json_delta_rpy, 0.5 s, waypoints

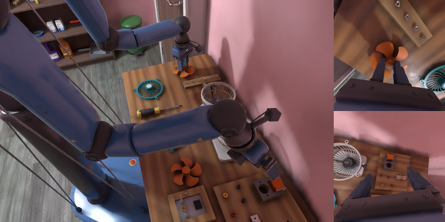R 559 -300 206, 46 -5 -89, 42 -87 27, 94. L 455 334 39, 0 0 -100, -76 -65 0, 26. Base. Camera 335 -557 768, 1 64 -76, 99 -11 -8

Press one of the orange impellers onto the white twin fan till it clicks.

{"right": {"position": {"x": -0.2, "y": -0.2, "z": 0.0}}, "left": {"position": {"x": 28.7, "y": -97.0, "z": 120.3}, "rotation": {"roll": -0.1, "pitch": 0.1, "yaw": 0.0}, "grip": 0.00}, "base": {"forward": -0.1, "left": -0.1, "turn_left": 0.0}}
